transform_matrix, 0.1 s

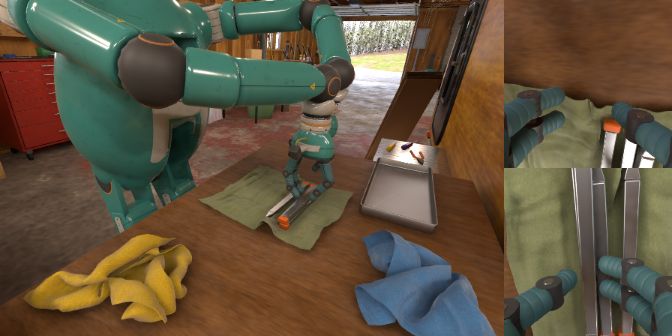R 484 10 842, -1 0 -100, -100 7 1, 18, tips 0 -18 146, 12 17 147, -12 18 147. L 428 150 855, -21 0 -98, 98 -3 -21, 40, tips 0 29 145, 12 -28 147, -12 -28 147. Base. Camera 655 -511 1138, -47 78 -41, 85 53 3
right matrix: -0.070 -0.998 -0.007 0.484 -0.998 0.070 0.001 0.010 -0.001 0.007 -1.000 0.842; gripper: 0.018; thumb: 0.000 -0.018 0.146; index: 0.012 0.017 0.147; middle: -0.012 0.018 0.147
left matrix: 0.032 0.978 -0.208 0.428 0.999 -0.034 -0.003 0.150 -0.010 -0.207 -0.978 0.855; gripper: 0.040; thumb: 0.000 0.029 0.145; index: 0.012 -0.028 0.147; middle: -0.012 -0.028 0.147
base: 0.000 0.000 0.000

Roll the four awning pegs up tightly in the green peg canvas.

right matrix: -0.070 -0.998 -0.008 0.481 -0.998 0.070 0.001 0.010 0.000 0.008 -1.000 0.848; thumb: 0.000 -0.018 0.145
left matrix: 0.032 0.978 -0.207 0.428 0.999 -0.034 -0.003 0.150 -0.010 -0.207 -0.978 0.855; gripper: 0.039; index: 0.012 -0.028 0.146; middle: -0.012 -0.027 0.147
